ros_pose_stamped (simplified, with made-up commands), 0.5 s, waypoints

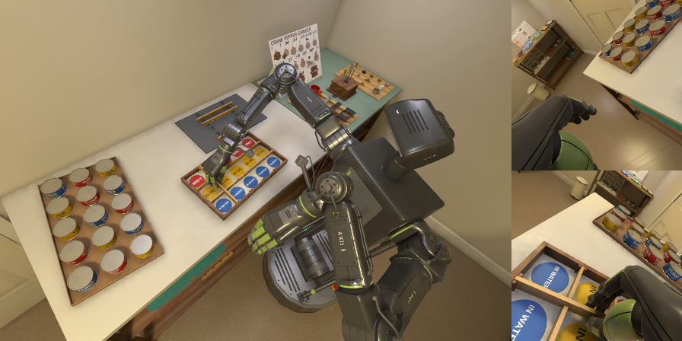R 484 -297 35, 2 13 -99, 92 38 7, 2, tips 15 37 125, 25 54 126, 6 55 125, -10 42 56, -21 40 54. L 426 28 246, 0 0 -100, -100 0 0, 96, tips 15 12 123, 21 -106 124, 4 -106 125, -13 -107 122, -28 -104 102. Base. Camera 626 220 851, -31 -52 -80, -92 37 12
right_pose: {position: {x: 0.4844, y: -0.2968, z: 0.0346}, orientation: {x: -0.552, y: -0.831, z: -0.058, w: 0.028}}
right_gripper: {position: 0.0019}
right_thumb: {thumb_x: 0.0147, thumb_y: 0.0374, thumb_z: 0.1245}
right_index: {index_x: 0.0249, index_y: 0.0536, index_z: 0.1261}
right_middle: {middle_x: 0.0064, middle_y: 0.0550, middle_z: 0.1246}
right_ring: {ring_x: -0.0098, ring_y: 0.0420, ring_z: 0.0564}
right_little: {little_x: -0.0208, little_y: 0.0401, little_z: 0.0541}
left_pose: {position: {x: 0.4260, y: 0.0283, z: 0.2457}, orientation: {x: 0.707, y: -0.707, z: -0.002, w: 0.000}}
left_gripper: {position: 0.0960}
left_thumb: {thumb_x: 0.0150, thumb_y: 0.0120, thumb_z: 0.1231}
left_index: {index_x: 0.0211, index_y: -0.1056, index_z: 0.1242}
left_middle: {middle_x: 0.0040, middle_y: -0.1062, middle_z: 0.1253}
left_ring: {ring_x: -0.0126, ring_y: -0.1069, ring_z: 0.1215}
left_little: {little_x: -0.0281, little_y: -0.1044, little_z: 0.1022}
base: {forward: 0.0000, left: 0.0000, turn_left: 0.000}

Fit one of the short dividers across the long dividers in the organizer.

right_pose: {position: {x: 0.4846, y: -0.2974, z: 0.0379}, orientation: {x: -0.552, y: -0.831, z: -0.064, w: 0.034}}
right_gripper: {position: 0.0000}
right_thumb: {thumb_x: 0.0157, thumb_y: 0.0477, thumb_z: 0.1213}
right_index: {index_x: 0.0233, index_y: 0.0480, index_z: 0.1241}
right_middle: {middle_x: 0.0056, middle_y: 0.0500, middle_z: 0.1233}
right_ring: {ring_x: -0.0104, ring_y: 0.0415, ring_z: 0.0567}
right_little: {little_x: -0.0201, little_y: 0.0399, little_z: 0.0543}
left_pose: {position: {x: 0.4259, y: 0.0284, z: 0.2458}, orientation: {x: 0.707, y: -0.707, z: -0.001, w: 0.000}}
base: {forward: 0.0001, left: 0.0001, turn_left: 0.000}
